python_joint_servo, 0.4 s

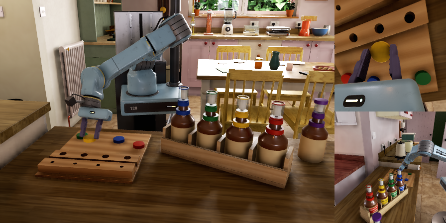R joints -22 65 -68 116 99 60 76, 580 -218 73, 52 -21 -83, -36 -93 1, 39. Torso joints 469. Base. Camera 1453 -63 464, -93 13 -35, 13 99 1
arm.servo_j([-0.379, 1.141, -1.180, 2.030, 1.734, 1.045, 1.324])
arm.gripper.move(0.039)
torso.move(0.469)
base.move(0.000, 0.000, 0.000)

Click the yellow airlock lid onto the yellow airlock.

arm.servo_j([-0.583, 1.011, -1.266, 2.041, 1.562, 0.966, 1.522])
arm.gripper.move(0.031)
